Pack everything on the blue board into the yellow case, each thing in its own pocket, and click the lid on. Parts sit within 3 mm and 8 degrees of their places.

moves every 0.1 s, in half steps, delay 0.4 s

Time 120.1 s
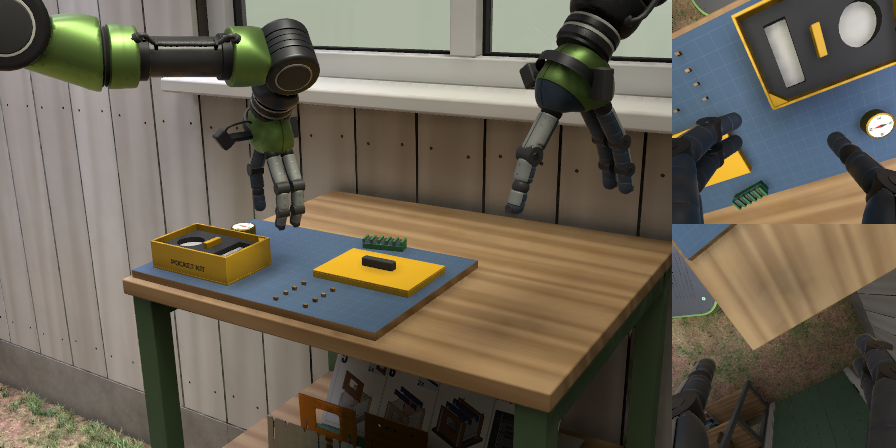C518 R561562466500600500587500549126t500425646i512574647m488574647e508474432 L477586540499600499457500590077t500549646i512455647m488455647e406514493

L606500525500566496500t500494500i500506500m500505500
L578504518500548496500t500494500i500504500m500504500
L545514510500530496500t500496498i500503499m500503499
L521516503501516498500t500491497i500506498m500507498
Lt500498500i500501500m500501500
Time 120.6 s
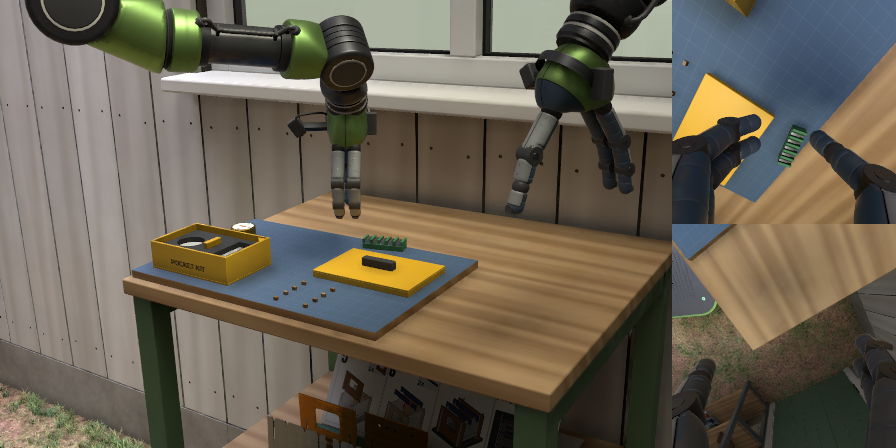C518 R561562466500600500587500549126t500425646i512574647m488574647e508475432 L507586546498600500518500598039t500530646i512474647m488474647e427506501

hold
hold
hold
L498528499
L498554499
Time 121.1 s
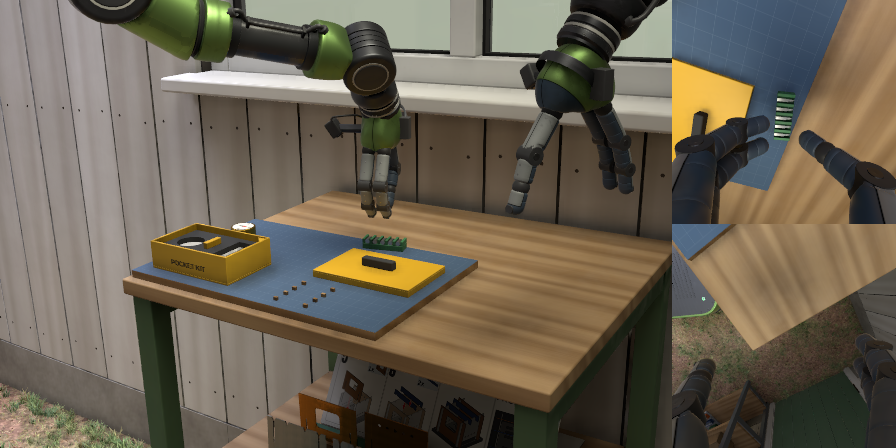C518 R561562466500600500587500549126t500425646i512574647m488574647e507475432 L515588548499600500536500593027t500523645i512478646m488478646e432503503

L498564499
L497552498
L497536498
L497522498
hold
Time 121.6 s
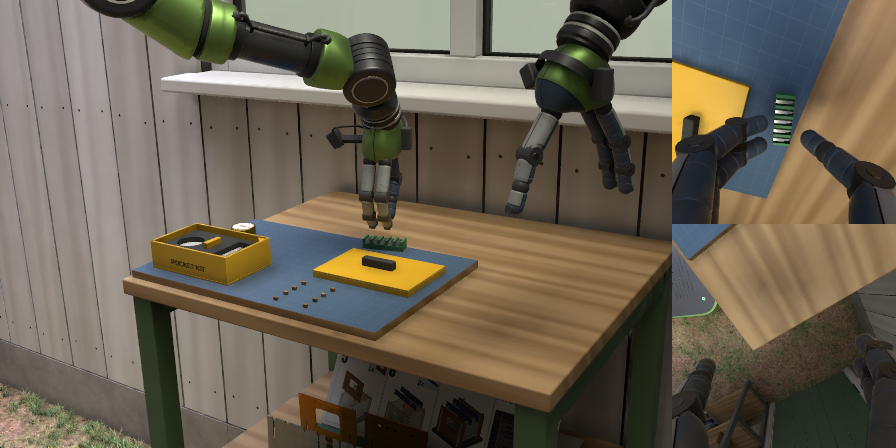C518 R561562466500600500587500549126t500425646i512574647m488574647e508475432 L515594548500600500536500593030t500524646i512477647m488477647e434501504

hold
hold
L497498498
hold
hold
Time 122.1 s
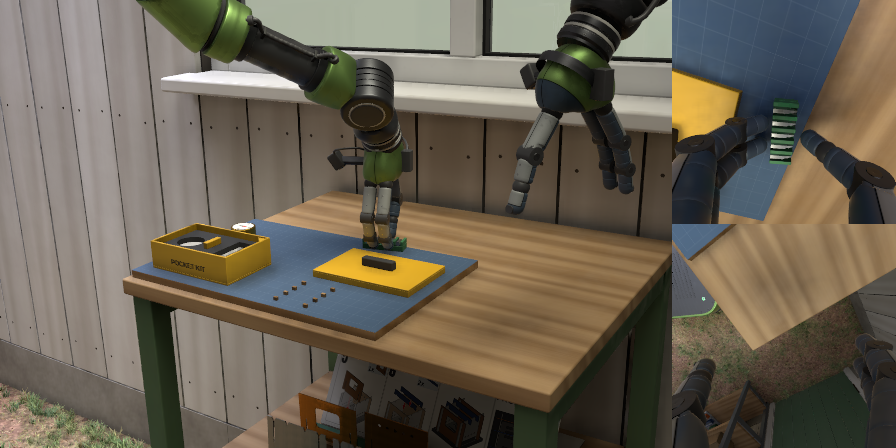C518 R561562466500600500587500549126t500425646i512574647m488574647e507475432 L515601548500600500536500593030t500524646i512477647m488477647e441496506

Lt500495500i500504500m500504500
Li500505500m500505500
Lt500494500i500505500m500505500
Lt500494500i500505500m500505500
Lt500494500i500505500m500505500
Lt500499500i500501500m500501500
Lt500496498i500503499m500503499
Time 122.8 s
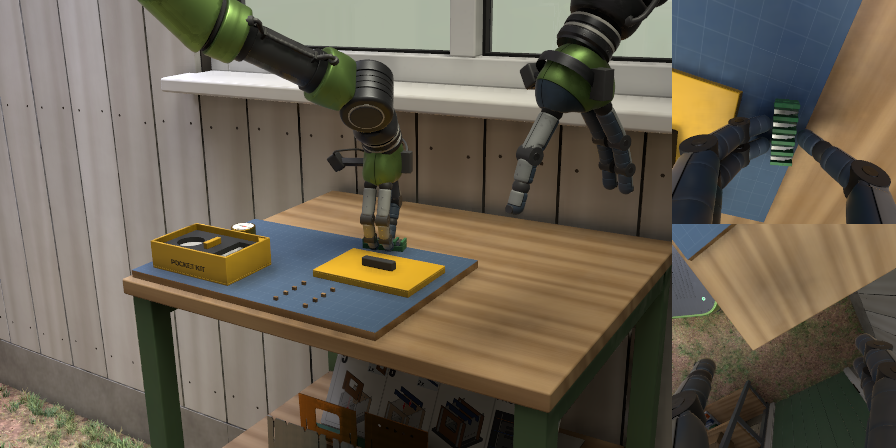C518 R561562466500600500587500549126t500425646i512574647m488574647e508475432 L515601548500600500536500593023t500520646i512480647m488480647e441496506

Lt500493497i500505498m500505498
L496496500t500490496i500507497m500507497
L497490501
L497480501i500507498m500507498
L498464499
L495450497
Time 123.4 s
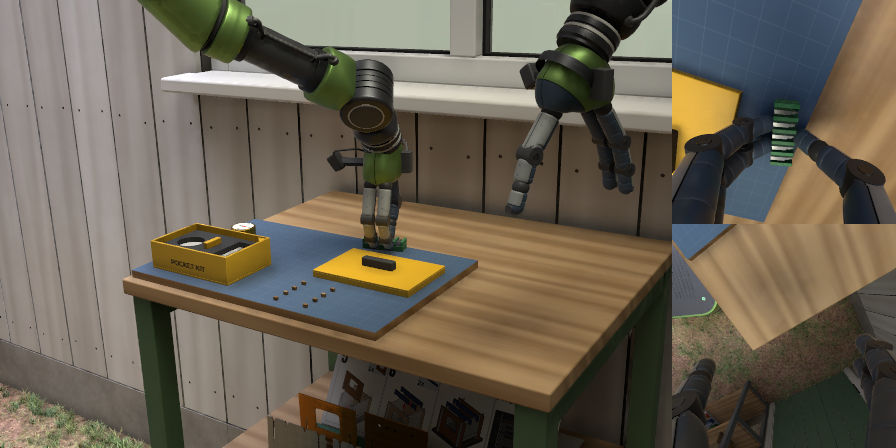C518 R561562466500600500587500549126t500425646i512574647m488574647e508475432 L515601548500600500536500593017t500517646i512483647m488483647e441496506

L491438495498498499500
L483436493500492500500
L463446488501478498500
L441462479501460498500
L412478469504442498500
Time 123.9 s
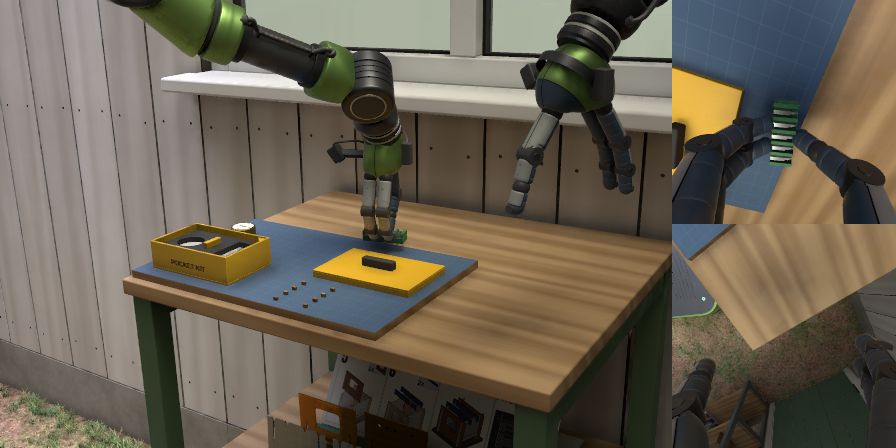C518 R561562466500600500587500549126t500425646i512574647m488574647e507475432 L515597548500600500536500593017t500516645i512483647m488483647e437499505

L391488464504428498500
L378494458505418499500
L375498456505414499500
L373500455507412500500
L372500457506412501500
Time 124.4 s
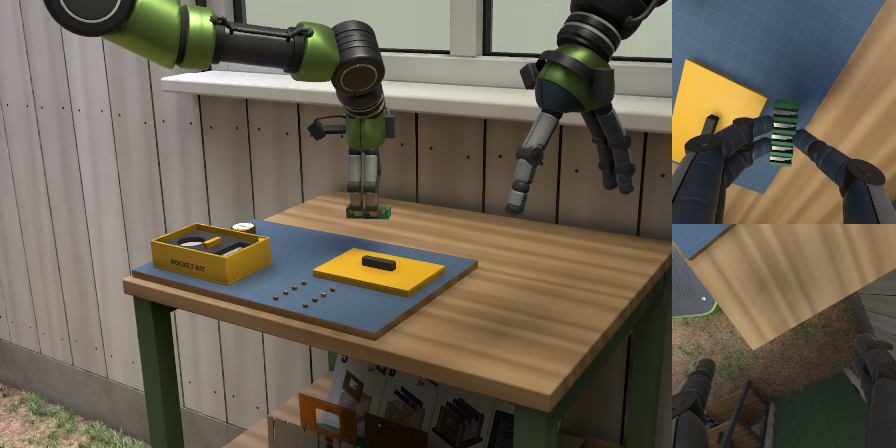C518 R561562466500600500587500549126t500425646i512574647m488574647e508475432 L507587545501600501518499598017t500516645i512483647m488483647e425507499

L374500458506412501500
L377500457505414503500
L388500462505422503500
L404500466504434505500
L430504477502452504500
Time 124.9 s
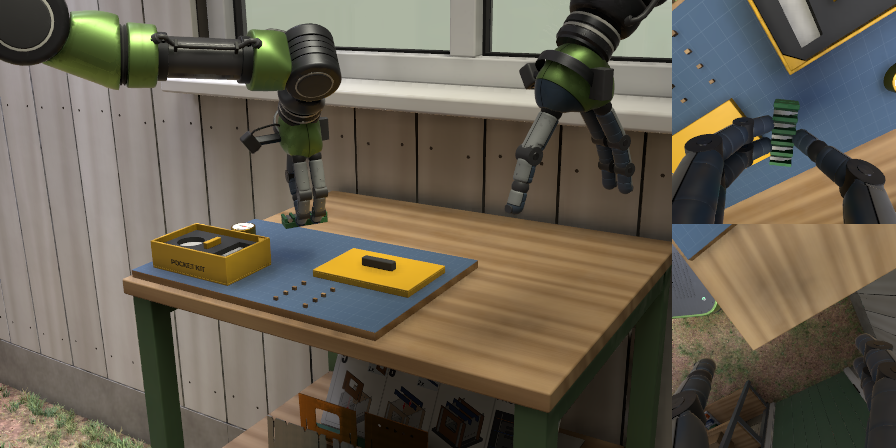C518 R561561466500600500587500549126t500425646i512574647m488574647e508475432 L483587537501600505461495592017t500516645i512483647m488483647e408513493

L457508486501470503500
L479508492
L490504497
hold
hold
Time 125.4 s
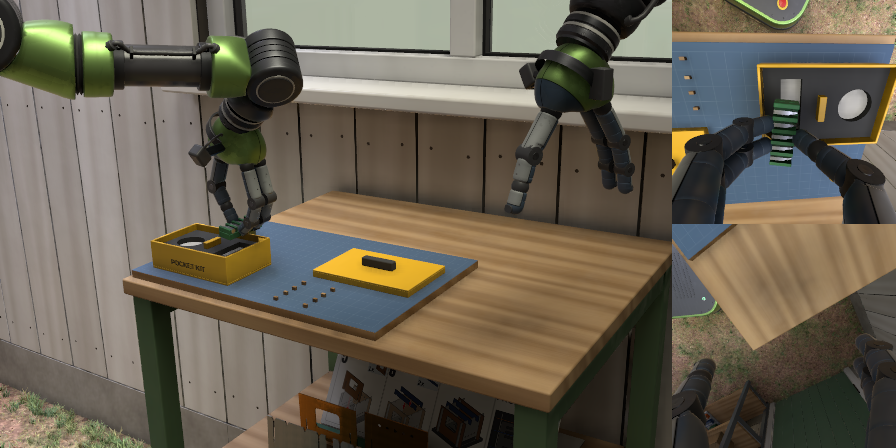C518 R561561466500600500587500549126t500425646i512574647m488574647e508474432 L461587530496600508420492560017t500516645i512483647m488483647e396515489

hold
L498512499
L497524501498500499500
L497528501t500492497i500508497m500508497
L498522499
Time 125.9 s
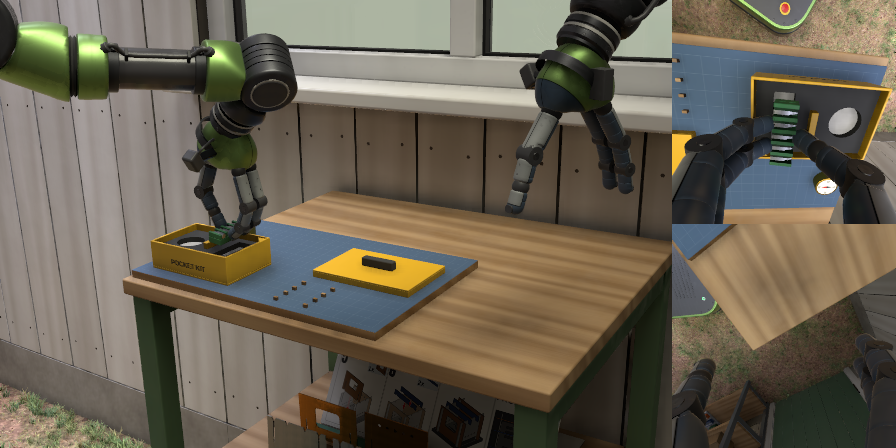C518 R561561466500600500587500549126t500425646i512574647m488574647e508474432 L459588529495600508418492556017t500516645i512483647m488483647e396515489

L498514496
L499508495498500499500
L498504496493500496500
L497504498489500491500
L495504501484500488500
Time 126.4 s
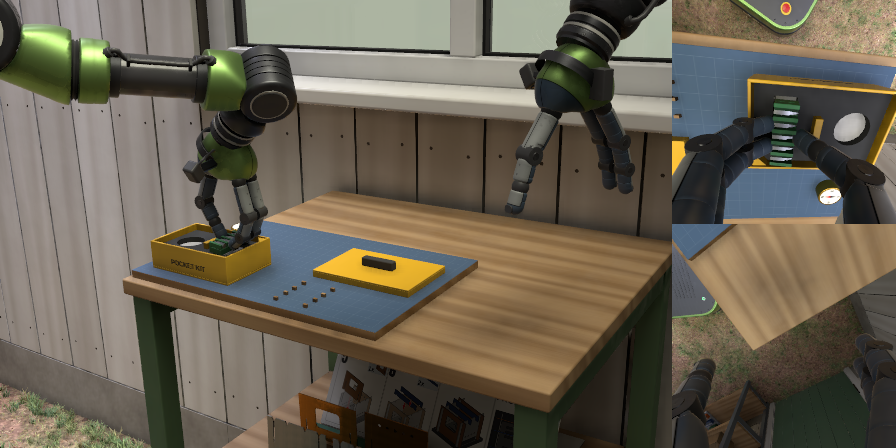C518 R561562466500600500587500549126t500425646i512574647m488574647e508474432 L459592529496600507418492556016t500517645i512483647m488483647e397515489

L495502504484500488500
L495500504487500490500
hold
hold
hold
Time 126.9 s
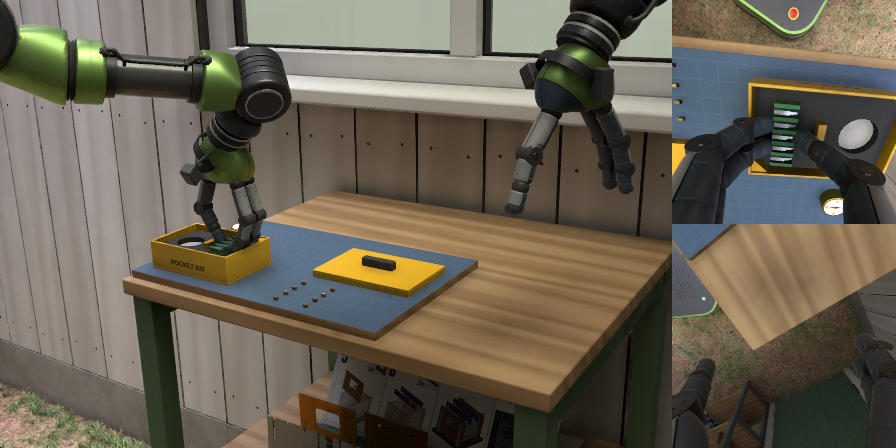C518 R561562466500600500587500549126t500425646i512574647m488574647e508474432 L459593529500600501418499557016t500517645i512483646m488483646e396515489

hold
Lt500496499i500504499m500504499
Lt500499500i500501500m500501500
Lt500502500i500499500m500499500
Lt500503500i500498500m500498500
Lt500502500
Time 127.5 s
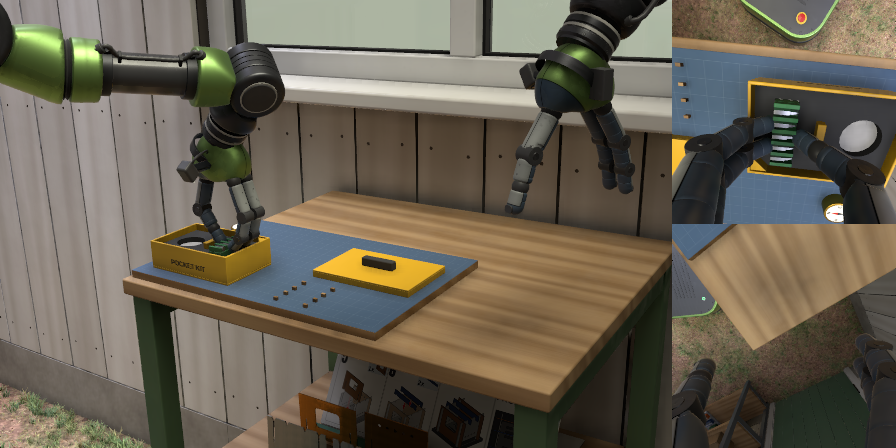C518 R561561466500600500587500549126t500425646i512574647m488574647e508474432 L459593529503600497418505557016t500517645i512483646m488483646e394515489

hold
L498494499
L498484499
L499472506500502500500t500502500
L498464515500506500500
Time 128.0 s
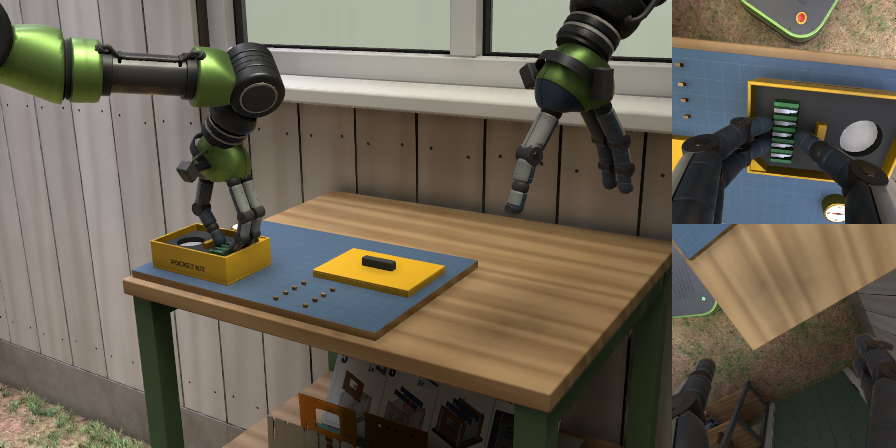C518 R561561466500600500587500549126t500425646i512574647m488574647e508474432 L459593529503600497418505557021t500518645i512481647m488481647e394515489

L499466537502514501500
L500478563502524501500
L501488589503534502500
L499496608503542502500
L498498617505546503500
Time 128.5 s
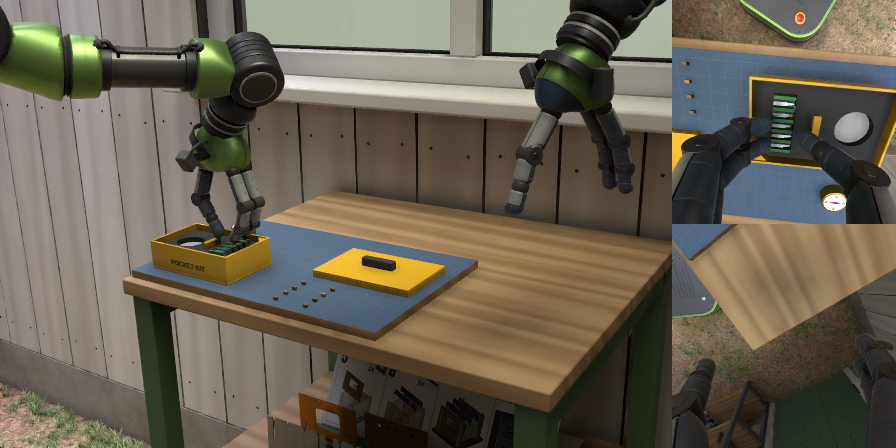C518 R561561466500600500587500549126t500425646i512574647m488574647e508474432 L459589532503600497419504559023t500520645i512481647m488481647e393515489

L498498622506548501500
L498498617506546501500
L498498606504540500500
L498500582504532500500
L498504555504522500500
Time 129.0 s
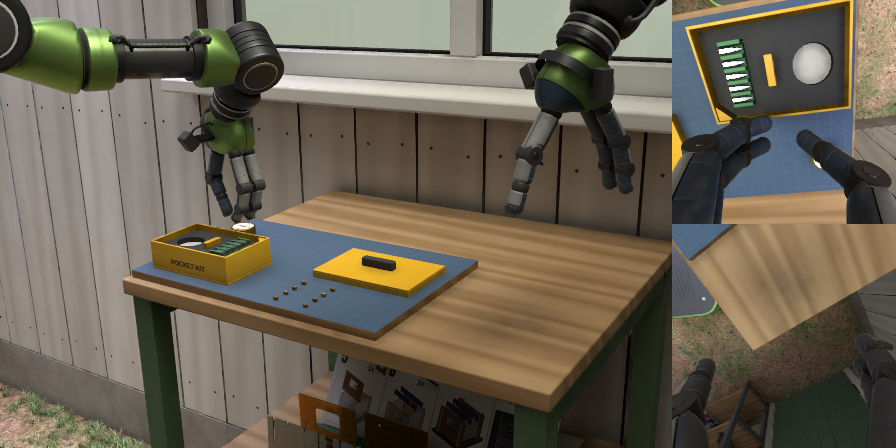C518 R561561466500600500587500549126t500425646i512574647m488574647e508474432 L459588550501600497436503576023t500520645i512480647m488480647e397515492

L499508530
L499504513503506499500
L498502503
hold
hold
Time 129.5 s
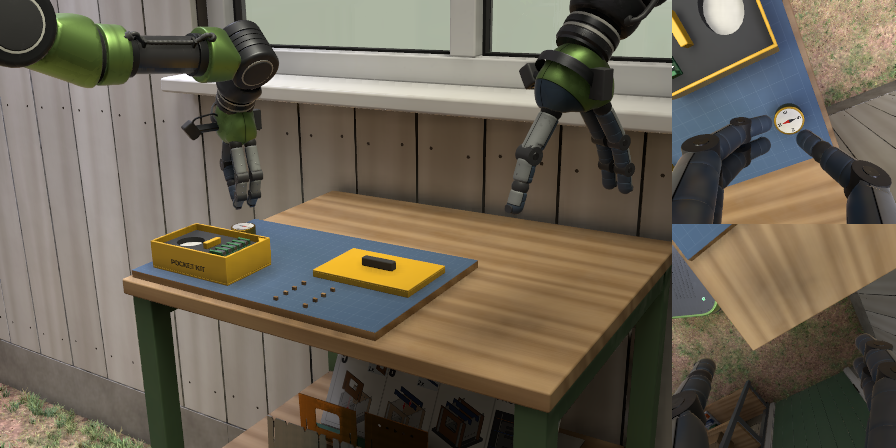C518 R561561467500600500587500549126t500425646i512574647m488574647e508475432 L459588567500600499455501590023t500520645i512480647m488480647e401514497

L498516499t500504501i500496500m500496500
L500532500t500513501i500487500m500487500
L500544500i500487500m500487500
L499544497t500509500
L499538497
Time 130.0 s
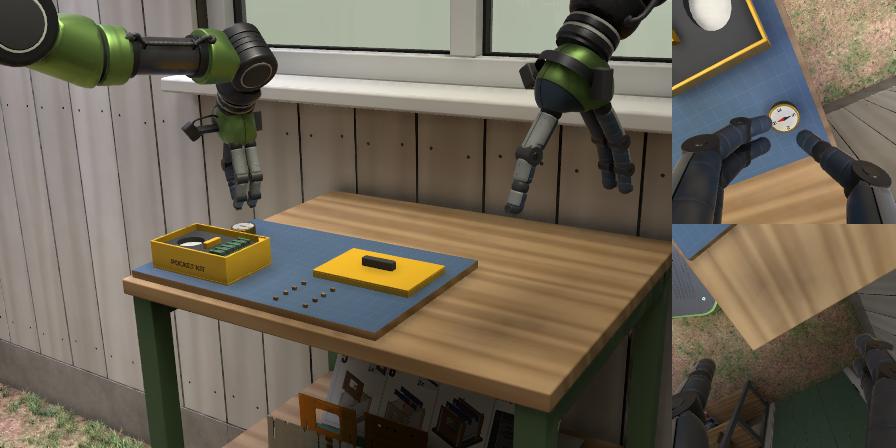C518 R561561466500600500587500549126t500425646i512574647m488574647e508475432 L459589569500600500457500590023t500521645i512480647m488480647e402514498

L499532497
L498526499
L498520499
L498512499
hold
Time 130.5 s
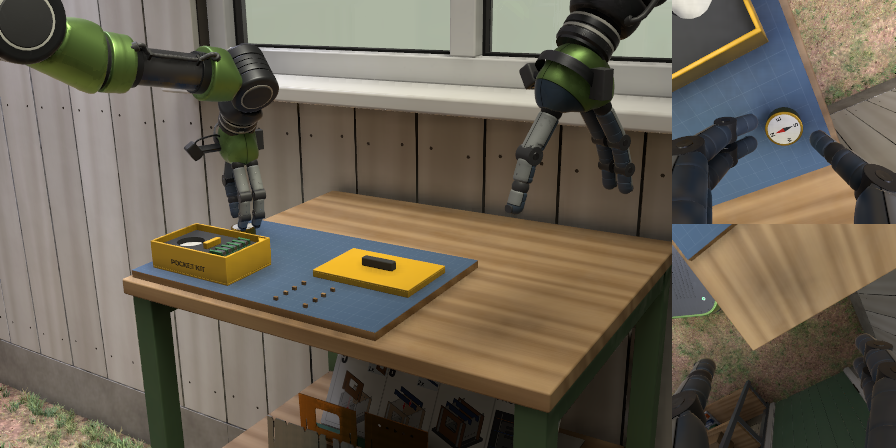C518 R561561467500600500587500549126t500425646i512574647m488574647e508475432 L459597569500600500457500590049t500533646i512467647m488467647e404513500

hold
hold
Lt500495500i500505500m500505500
Lt500494500i500506500
Lm500506500
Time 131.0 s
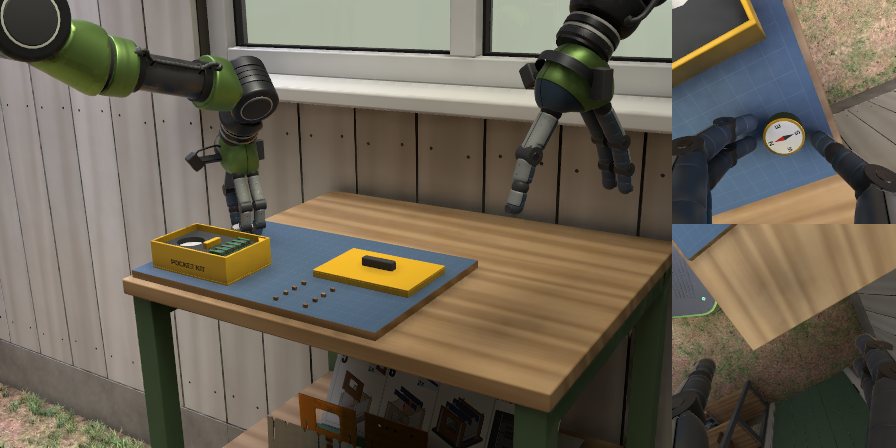C518 R561562466500600500587500549126t500425646i512574647m488574647e508475432 L459600569500600500457500590050t500534646i512467647m488467647e405513501

Lt500494500i500506500m500506500
Lt500494500i500506500m500506500
Lt500494500i500506500m500506500
Lt500498499i500502499m500501499
Lt500494498i500504498m500504498
Lt500490497i500507498m500507498
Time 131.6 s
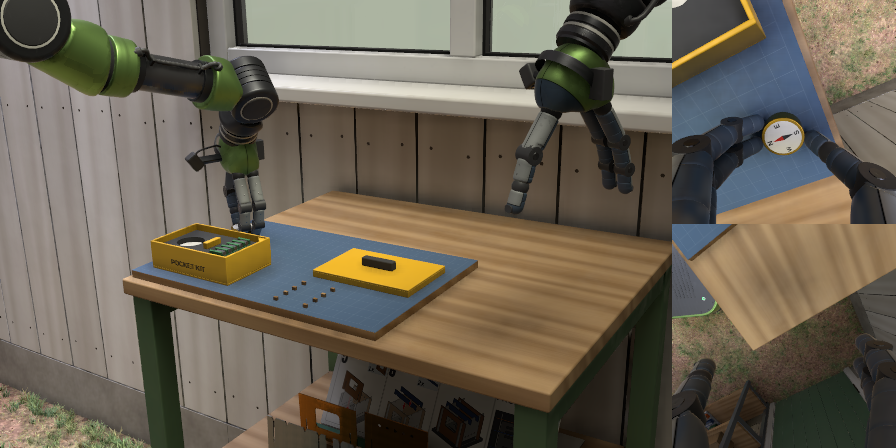C518 R561561466500600500587500549126t500425646i512574647m488574647e508475432 L459600569500600500457500590036t500527646i512474647m488474647e405513501

Lt500488496i500510498m500509498
Lm500509498
L498492499i500510497
L498482499m500510497
L498466499
L498450496
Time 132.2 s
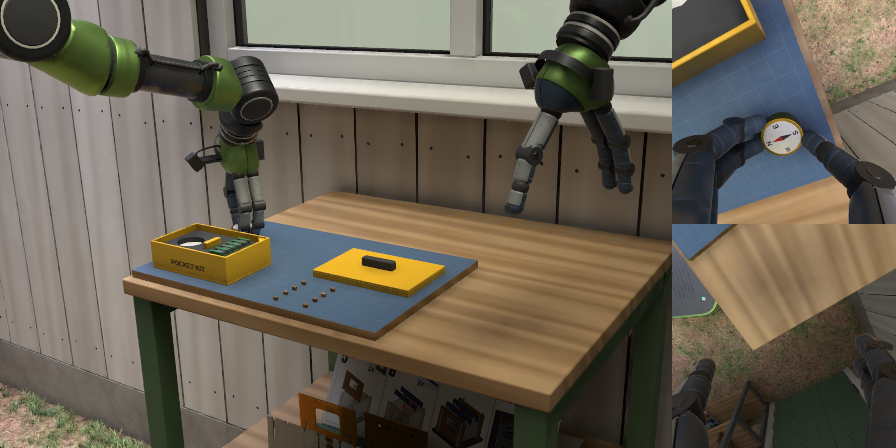C518 R561561467500600500587500549126t500425646i512574647m488574647e508475432 L459601569500600500457500590032t500524645i512475647m488475647e405513501

L497440494500504500500
L492438486501510498500
L482448471502524497500
L470462452500540496500
L457478431500558493500
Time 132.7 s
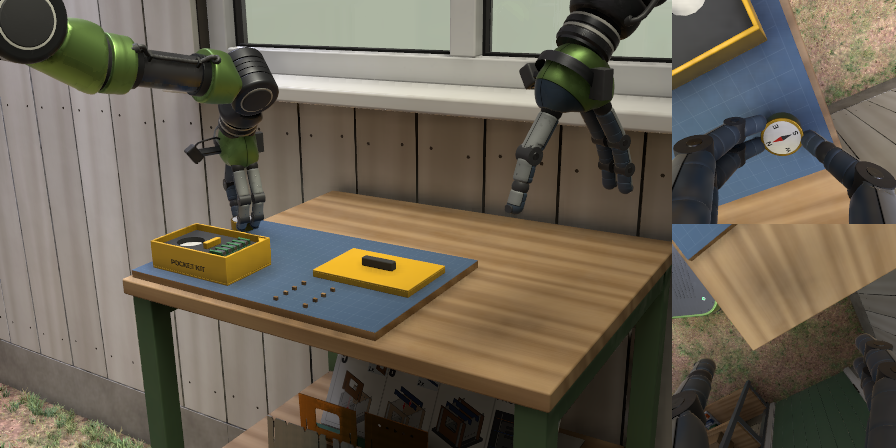C518 R561562467500600500587500549126t500425646i512574647m488574647e508475432 L459595569500600500457500590031t500524645i512476647m488476646e403513499

L449488414499572490500
L443496404500582488500
L443496404498584487500
L448498411497576489500
L456498425499564490500
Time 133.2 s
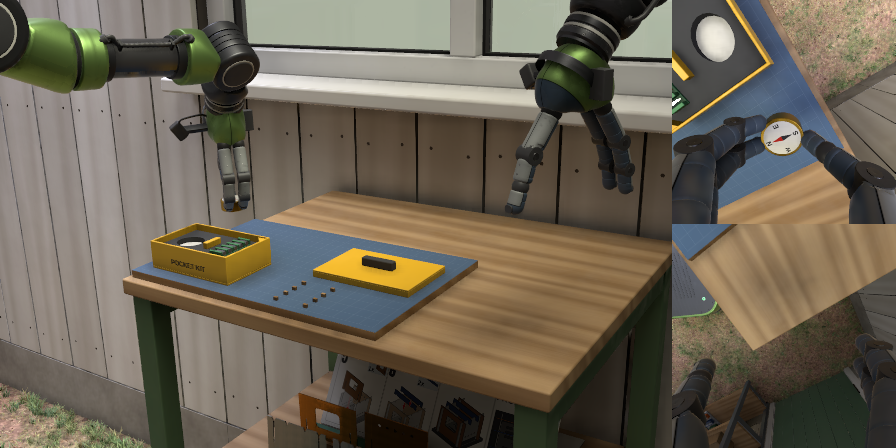C518 R561562467500600500587500549126t500425646i512574647m488574647e508475432 L456587562502600500475501597031t500524645i512476647m488476646e393515490

L468504448500546493500
L480508467499528495500
L490508485499514497500
L495504492498506499500
hold
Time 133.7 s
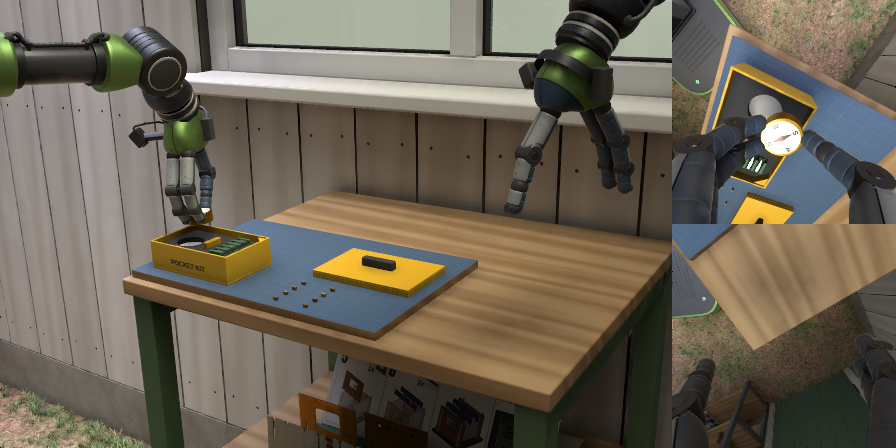C518 R561561466500600500587500549126t500425646i512574647m488574647e508474432 L445587544508600495528502596031t500524645i512476647m488476646e373513473

hold
hold
hold
L497510501
L499520502
